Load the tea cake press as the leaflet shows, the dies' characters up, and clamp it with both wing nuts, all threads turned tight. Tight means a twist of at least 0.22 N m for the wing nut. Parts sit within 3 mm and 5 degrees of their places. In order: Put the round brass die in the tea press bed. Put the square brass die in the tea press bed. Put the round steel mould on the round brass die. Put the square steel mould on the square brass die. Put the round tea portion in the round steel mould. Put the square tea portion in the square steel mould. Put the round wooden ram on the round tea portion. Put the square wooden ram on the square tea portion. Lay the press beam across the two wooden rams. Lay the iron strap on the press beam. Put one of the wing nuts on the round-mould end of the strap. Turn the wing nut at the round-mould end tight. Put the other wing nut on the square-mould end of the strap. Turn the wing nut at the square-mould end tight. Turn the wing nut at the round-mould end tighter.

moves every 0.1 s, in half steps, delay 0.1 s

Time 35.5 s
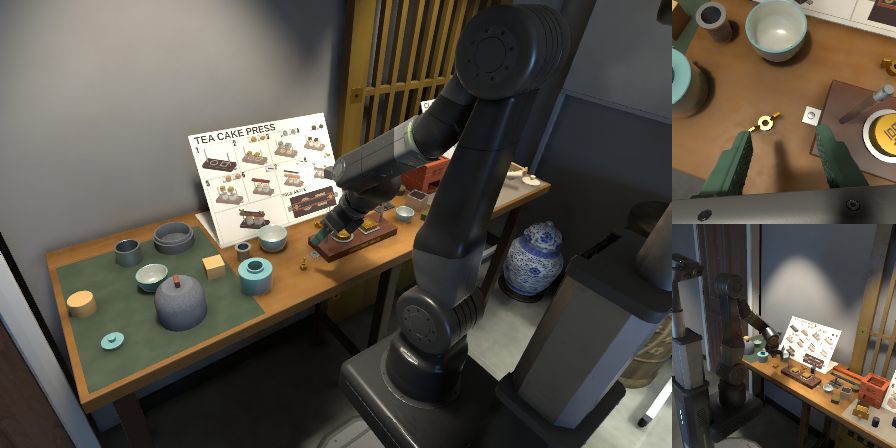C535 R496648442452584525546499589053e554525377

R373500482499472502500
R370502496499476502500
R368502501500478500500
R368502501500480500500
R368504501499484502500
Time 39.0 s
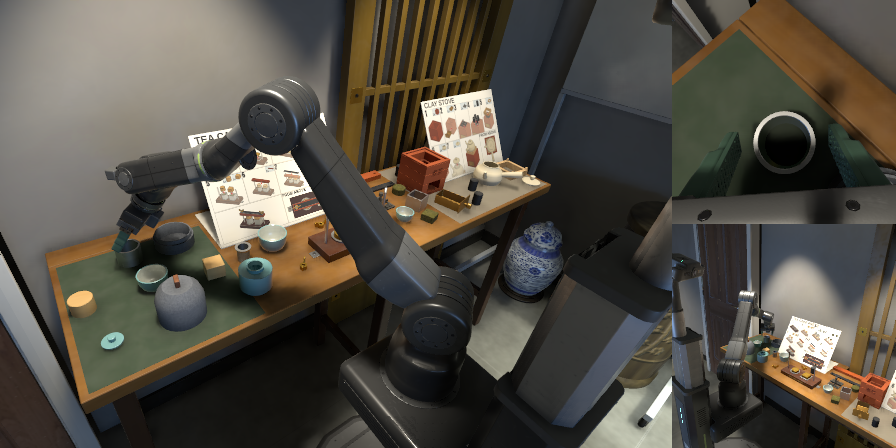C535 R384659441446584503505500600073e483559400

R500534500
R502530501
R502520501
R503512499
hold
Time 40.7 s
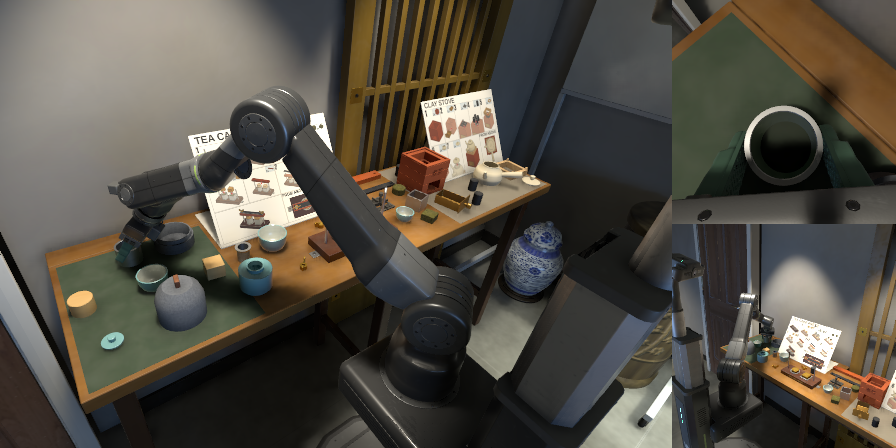C535 R384665441446584503505500600057e482561400

R540446500
R561436501
R583436500
R600440500
R612444502
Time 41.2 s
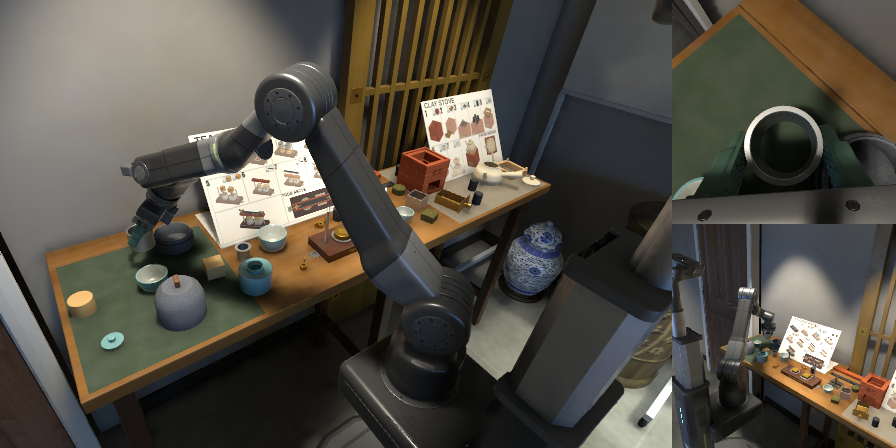C535 R398651441445584503505500600057e497547398

R617444506500502500500
R616446510
R617448512500504500500
R617450517500506500500
R617448519500508500500
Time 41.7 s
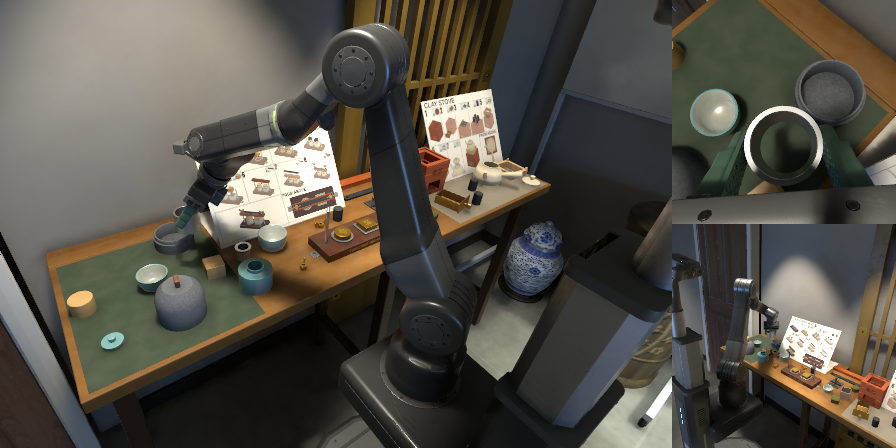C535 R428637444445583504507500600057e523533393

R617450519501508498500
R618456519501510498500
R619462518500512500500
R621470518500516500500
R624480517501518498500
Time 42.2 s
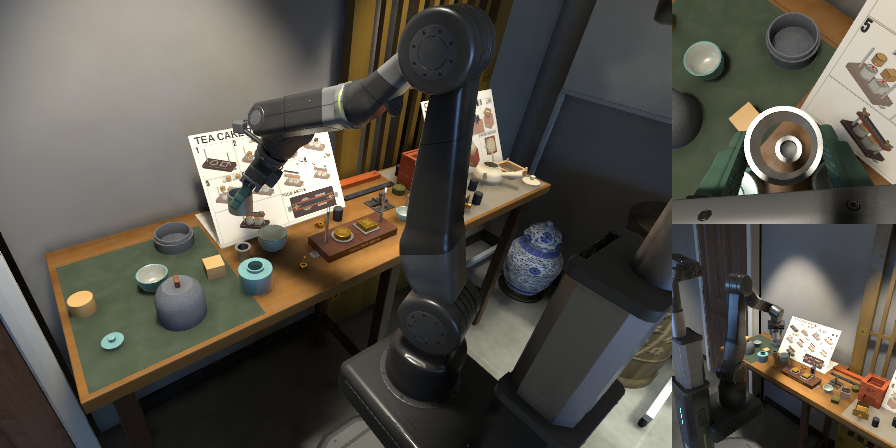C535 R459626449446583509517500599057e546526383

R626488516499520497500
R626492516498522499500
R628494516500524500500
R626498516501526498500
R625500518501526498500
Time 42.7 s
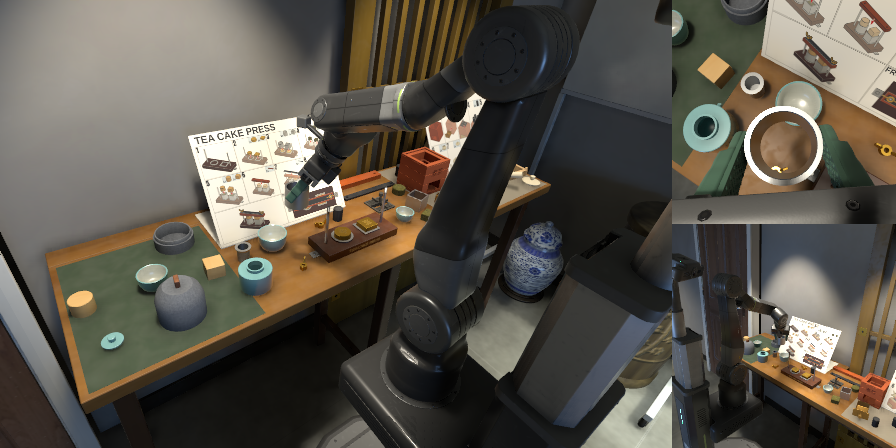C535 R493623453448583519536500593057e561525370

R615510518501526498500
R601528520501524498500
R582552521501518498500
R562576522500512500500
R541586521
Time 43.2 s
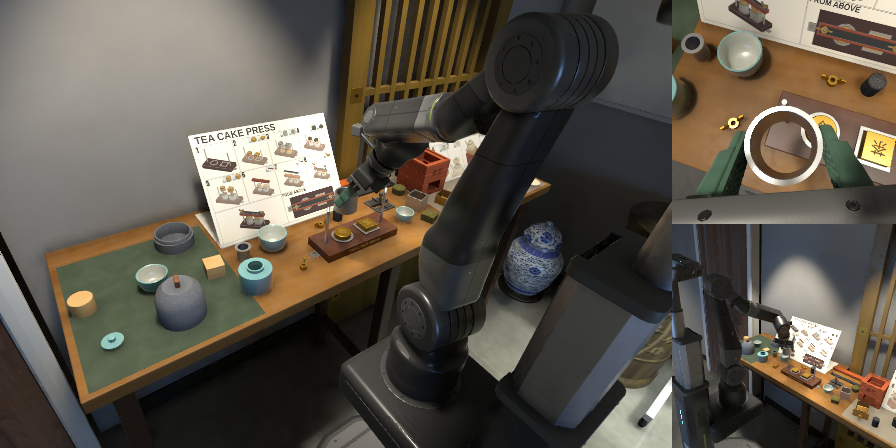C535 R519631457453583530553500585057e559525369

R527584518
R517568512
R511544506
R506522502
R504508501
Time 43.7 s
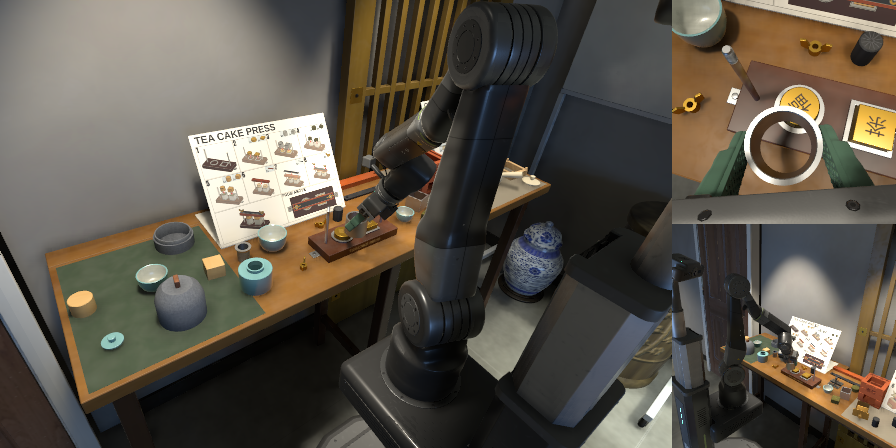C535 R524649461454583530554500584057e554526386

hold
hold
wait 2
R499498497
R496498499
hold
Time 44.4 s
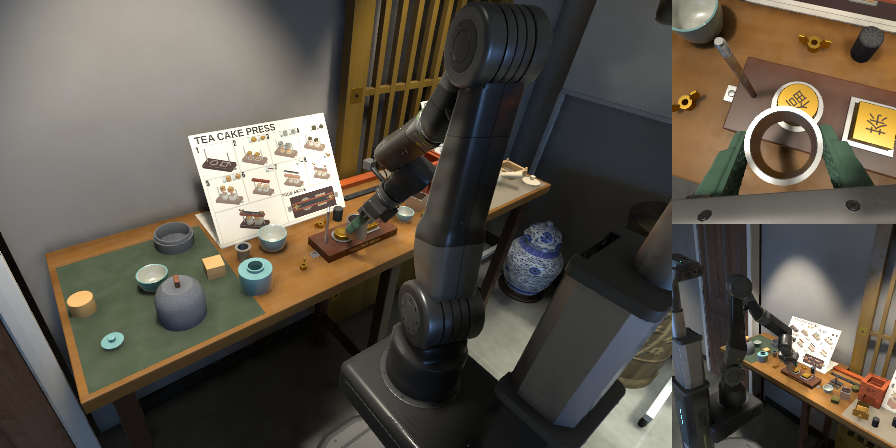C535 R524650461454584530554500584057e554526386

hold
hold
R494502504
R489504513498500499500
R480506525
R473506533
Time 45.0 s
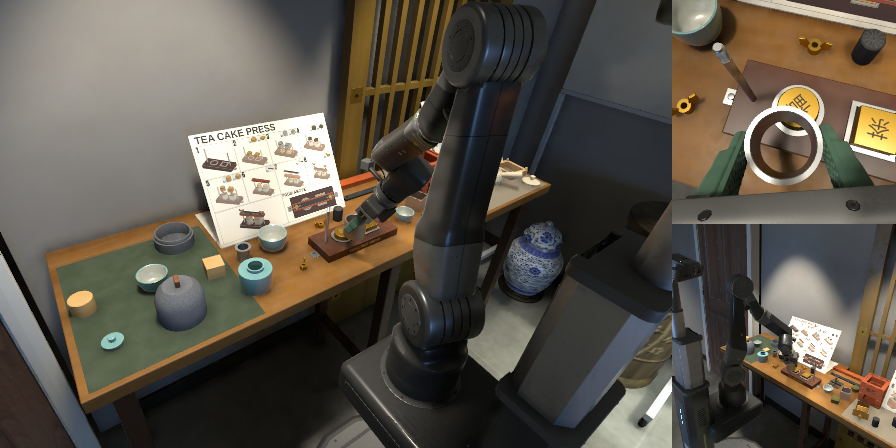C535 R523650463454584529554500584057e553527390

R473510535
R476512532
R484516522
R493520508
R499520502
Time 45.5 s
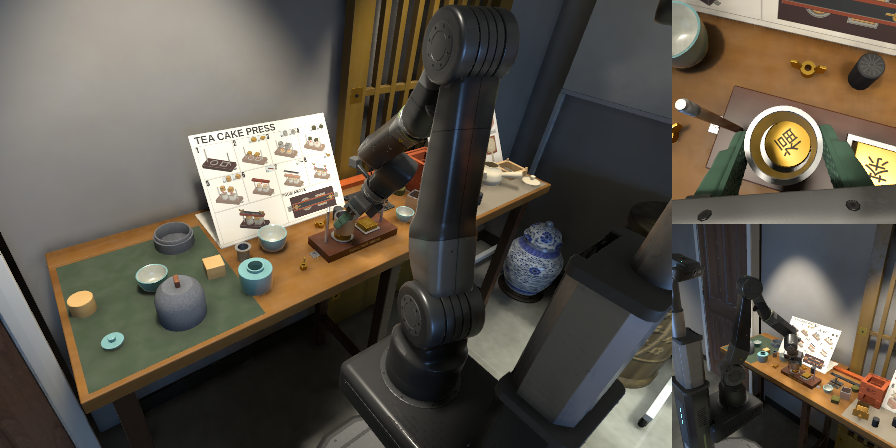C535 R517654471454584529554500584057e549529400

R501518498
R501514498
R501508498
R501502498
hold
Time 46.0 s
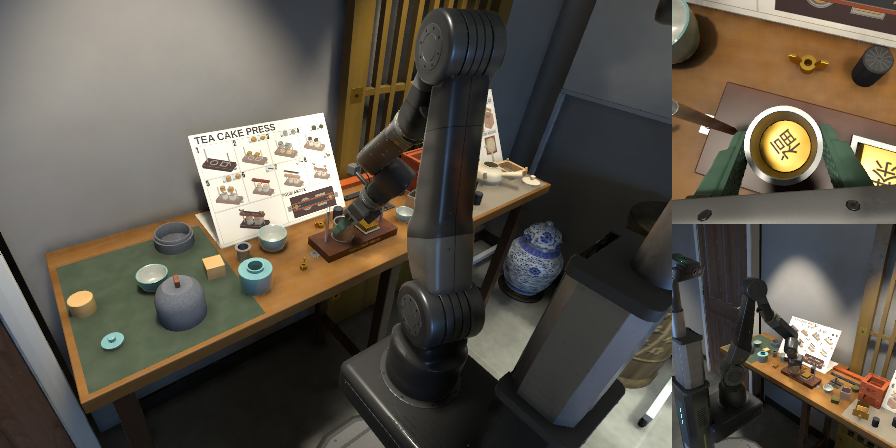C535 R517658471454584529554500584057e548530404

hold
R499502497500500500510
R499502497500500500509
hold
hold
R500498500
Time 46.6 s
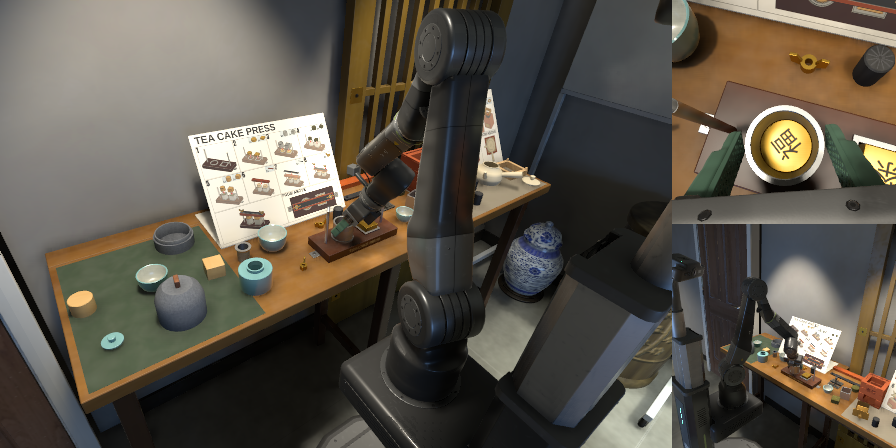C535 R517659471454584529554500584067e548530404

hold
hold
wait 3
R501492498
R500482500
R497466501500498500500
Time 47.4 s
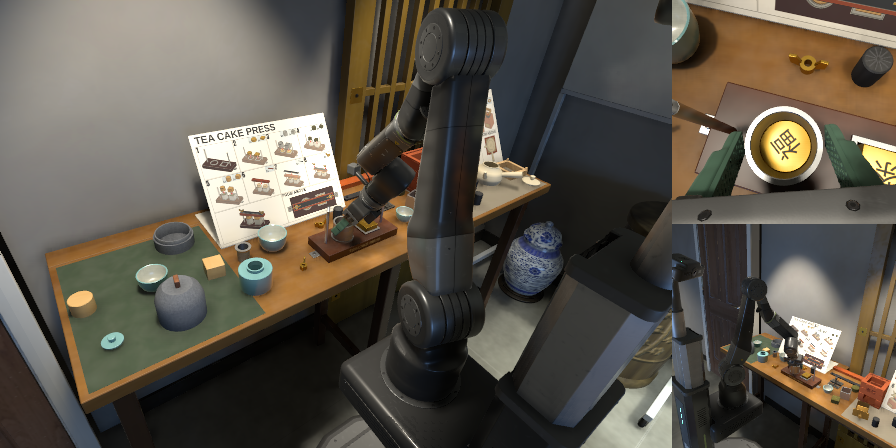C535 R517657471454584529554500584066e548529402

R499452504500496500500
R503440516501496498500
R511438534501496498500
R525446556
R540460572498500499500
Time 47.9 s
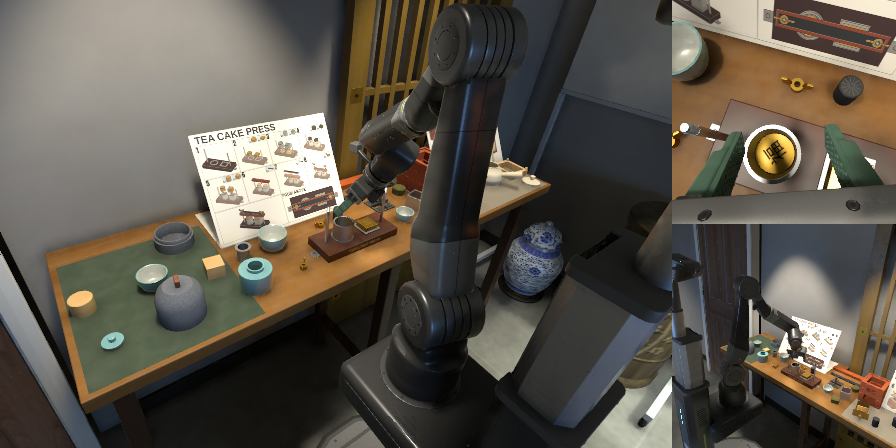C535 R519643478454584528552500586066e551528395

R558474587498504499500
R569486597499508497500
R574492601501510498500
R575494599501510498503
R580500591
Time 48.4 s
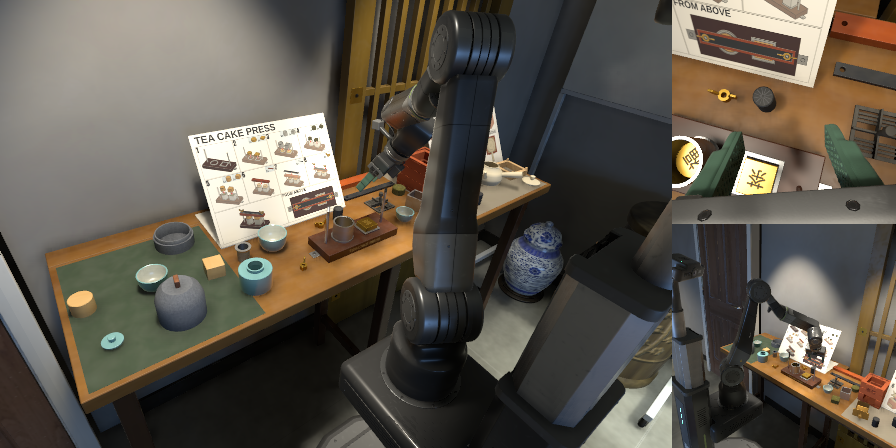C535 R537639504457585530557500582066e555532412

R586510580501504498500
R593520566501504498500
R600528553499504497500
R604534542
R604538535
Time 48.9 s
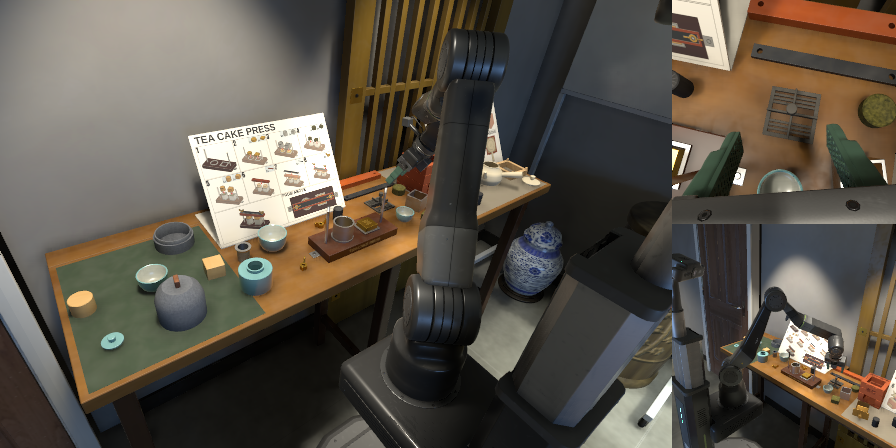C535 R562645521459586530559501581069e564541429

R594534528501502498500
R577528522
R552518515501502498500
R531510507
R514502503
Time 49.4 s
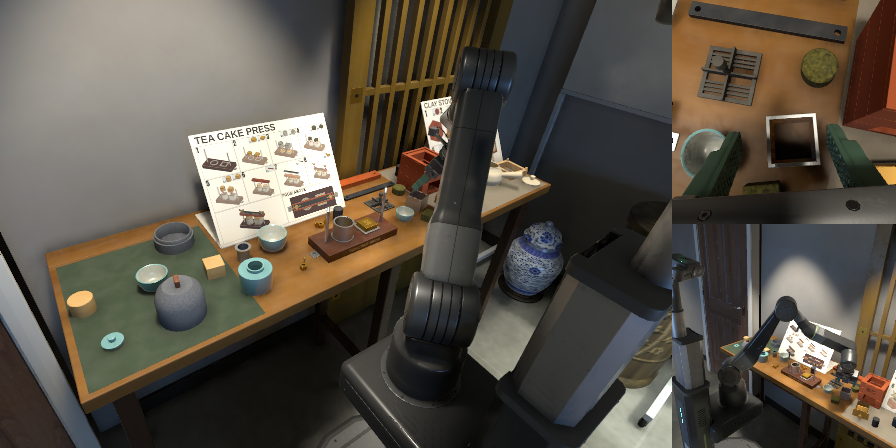C535 R581652527460586530560500580069e573548438

R504500499
hold
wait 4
R499496497
hold
hold
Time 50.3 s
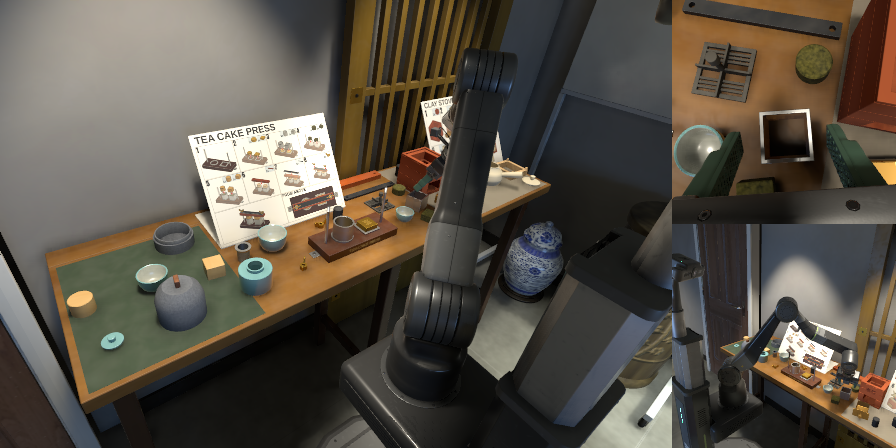C535 R581652527460586530560500580069e573548438

hold
R496510499
R493522502500502500500
R492536505
R492544505
R495548502
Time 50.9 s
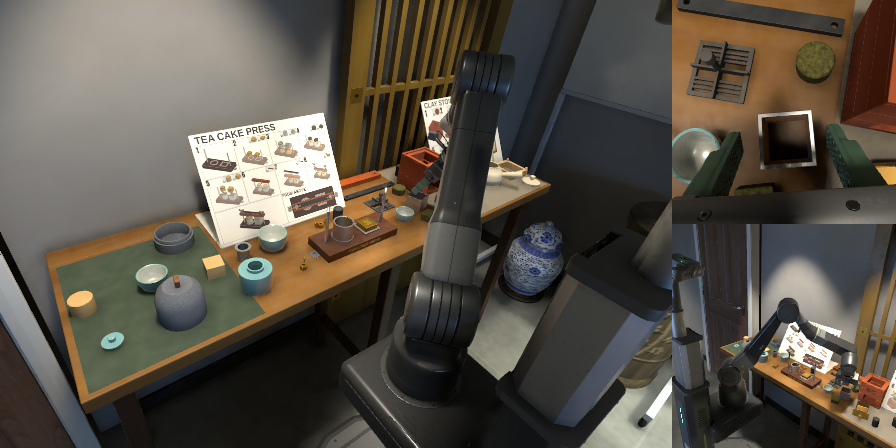C535 R580657528460587530561500579069e573551442

R498542499
R499530497
R499518497
hold
R499502497
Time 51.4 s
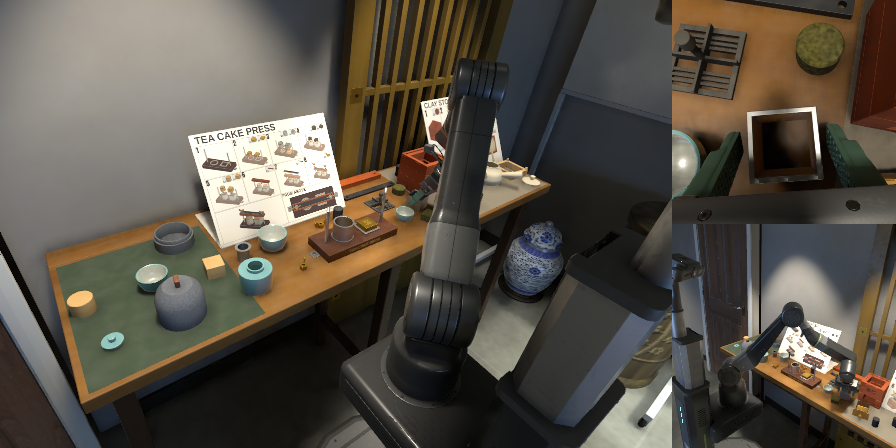C535 R579666528460587530561500579069e574554445

hold
hold
R501498498500500500460
R501498498500500500460
R499498497500500500460
R499498497500500500460
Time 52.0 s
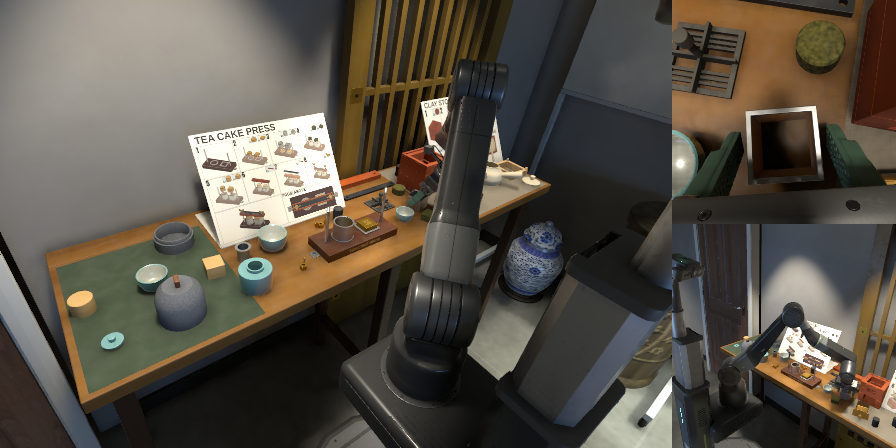C535 R580667528460587530561500579054e574554445

R499498497500500500490
R499498497500500500490
R499496497500500500490
R499488497
R499478497501500498500
R498464493506494494500
R495452483512484490500
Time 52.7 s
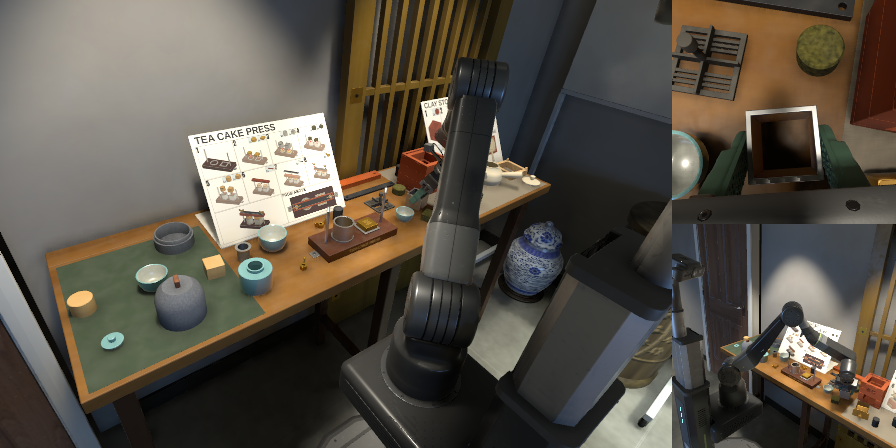C535 R579663528461587531560498580054e573552443

R491442471521470482500
R486440461528456474500
R482448451534444464500
R479460441537436456500
R475470434537432452500
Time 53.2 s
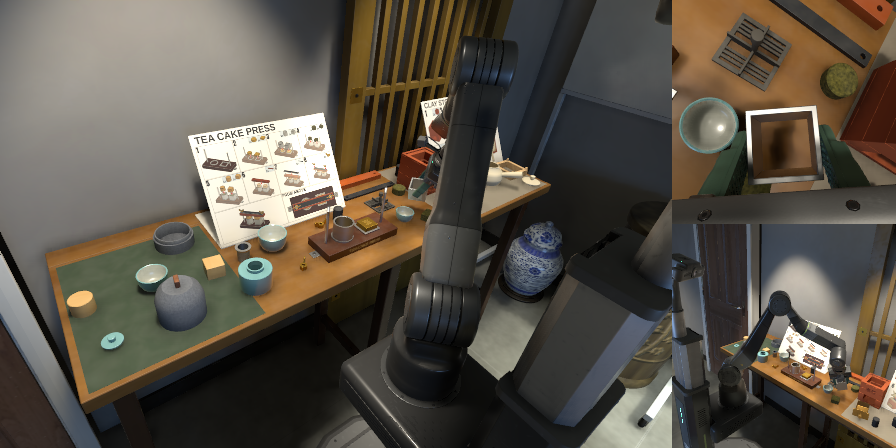C535 R575650517470587540516464592054e567539426

R475478429533430450500
R473484427528430446500
R474486425525430443500
R472486424521430442500
R472488424517430442500
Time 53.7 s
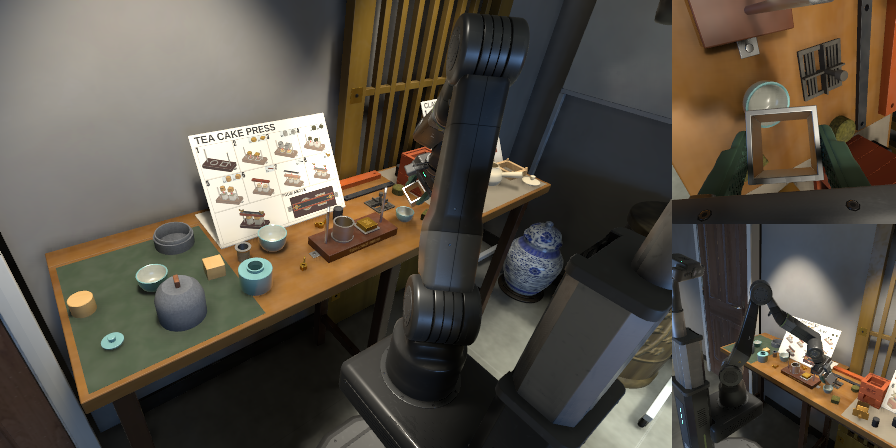C535 R568646498486587548439454565054e559530406

R474488425512428443500
R473490427508428441500
R475492434507430441500
R473494446503430439500
R476496461498428440500
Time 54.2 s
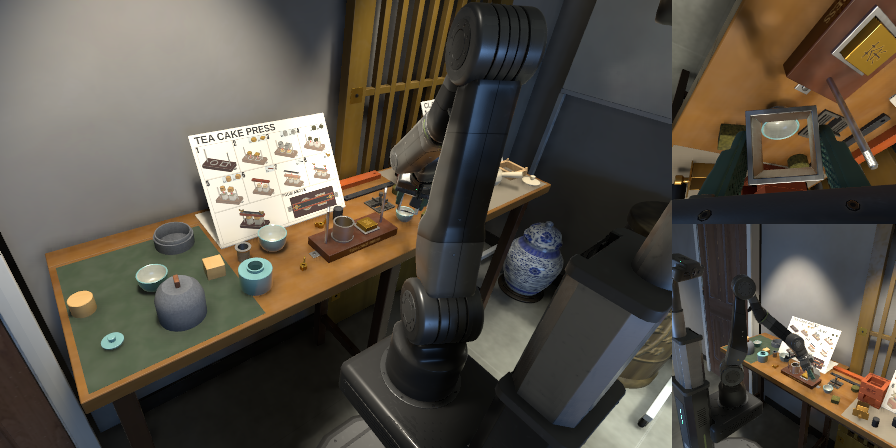C535 R562644480502587550400498507054e555526389

R477500475494428440500
R478504486491428442500
R477506494487430442500
R478508496482430445500
R478508496479428446500
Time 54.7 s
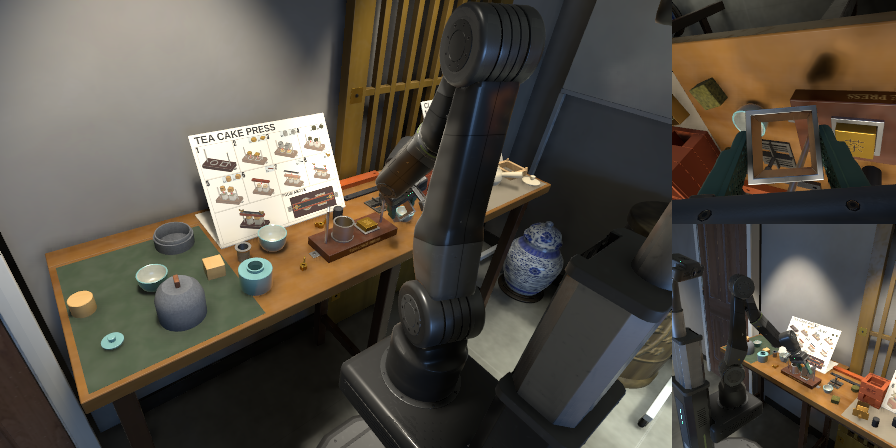C535 R555646477517587546430544444054e553526390

R479506494477428447500
R477504494474430448500
R477506494470430449500
R477506494466430452500
R476506496463430455500
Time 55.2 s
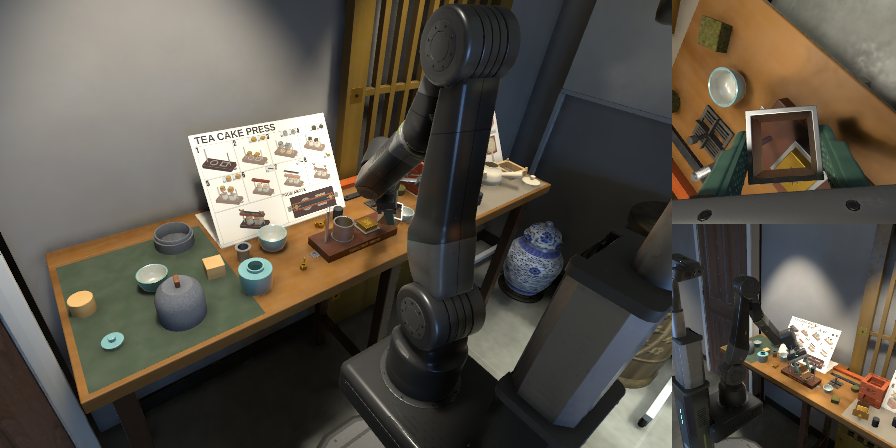C535 R549648475531587539504540408054e547528396

R477506494462432457500
R479504494464438464500
R483502494470450472500
R489502496477466481500
R492500497487478489500
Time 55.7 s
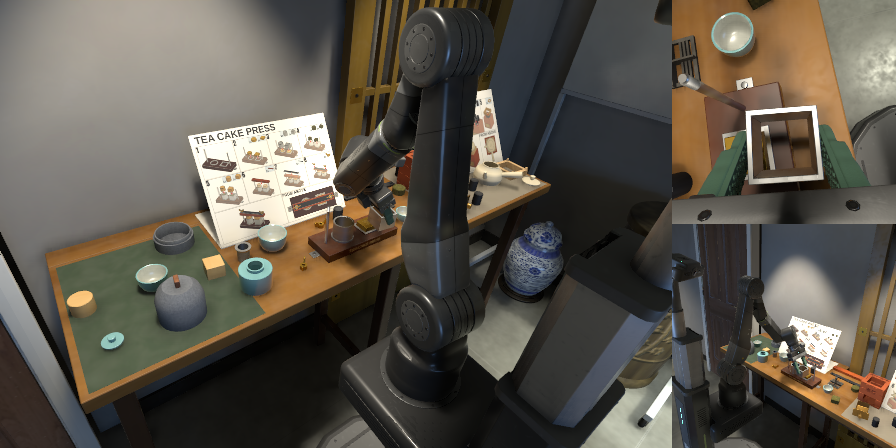C535 R544650474539587530556504417054e541530401

R496498499493490495500
R501498498
hold
R501498498
hold
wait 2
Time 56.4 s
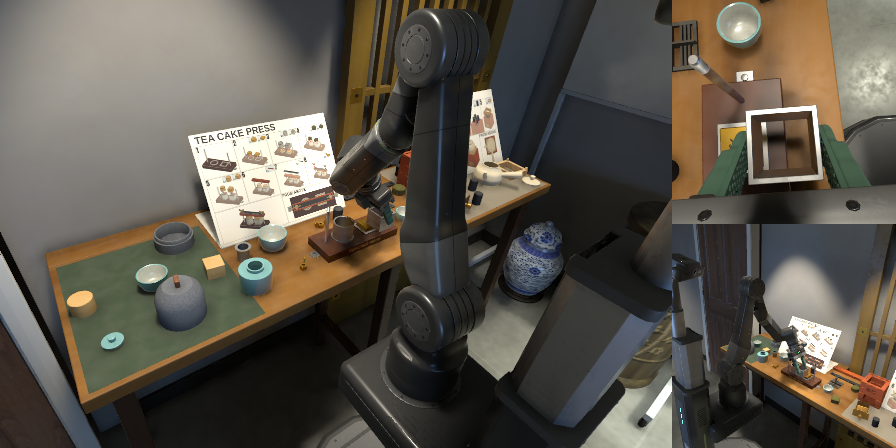C535 R544650474540587529560500420054e541530401

hold
hold
R503498499
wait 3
R494500504501498498500
R489502513
R479504524
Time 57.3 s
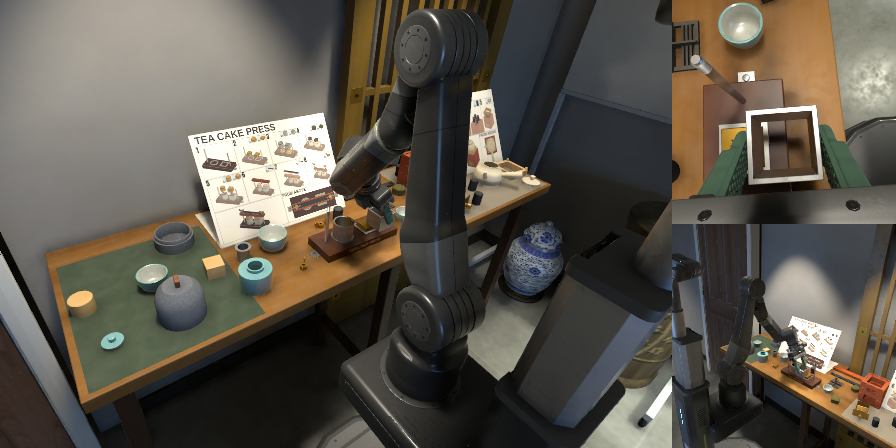C535 R543651476540587530560500420054e540531403

R473506535
R470510536
R474512531
R483516517
R493518508
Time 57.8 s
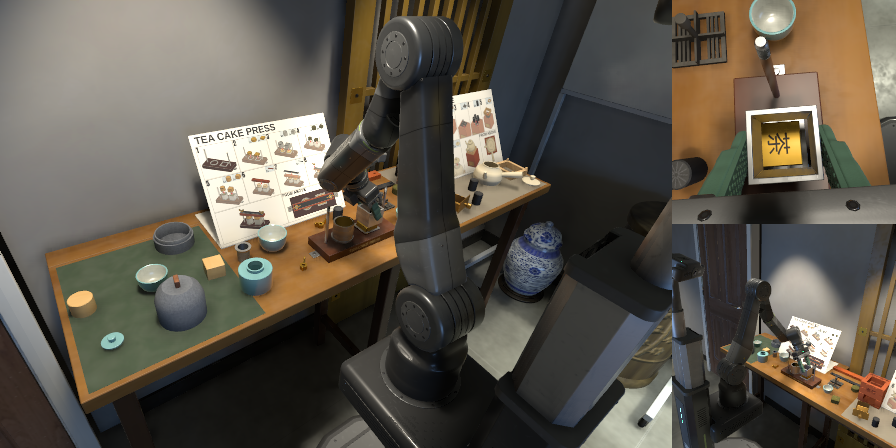C535 R537654484540587530560499420054e534534411

R499520502
R501518498
R501514498
R501508498
hold
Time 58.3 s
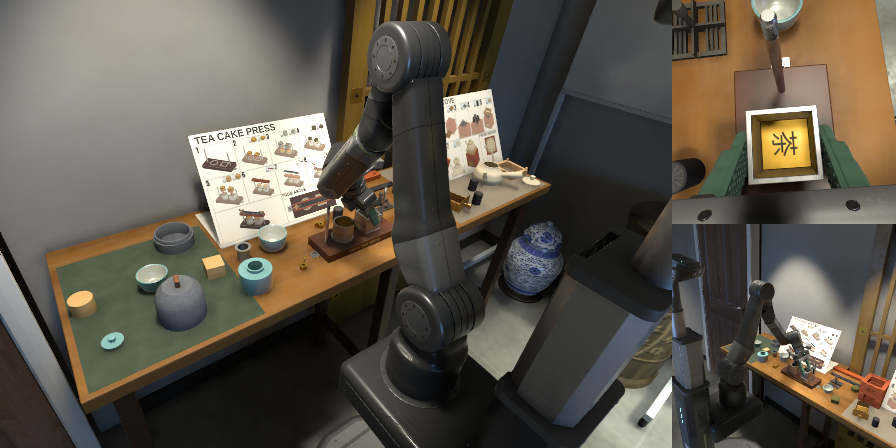C535 R536659484540587530560500420054e532536414

hold
hold
R501502498500500500510
R501502498500500500508
hold
R501500498
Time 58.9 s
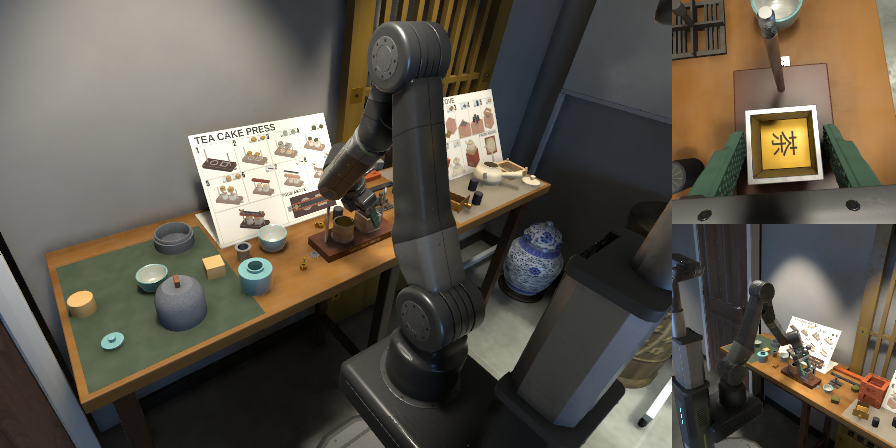C535 R536659484540587530560500420062e532536414

hold
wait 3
R501492498
R501484498
R504472501
R511464506500498500500
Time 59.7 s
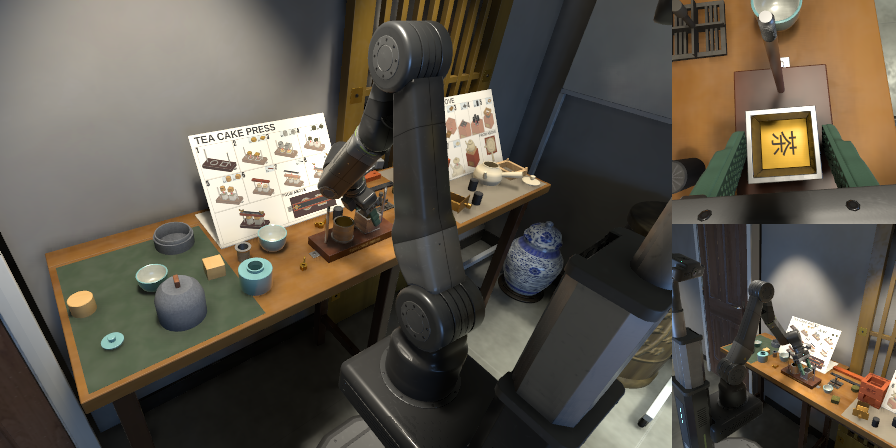C535 R537657484540587530560500420062e534535412

R526458518499496502500
R540456531497492503500
R554460549497488503500
R562466563496486505500
R566474577496484505500
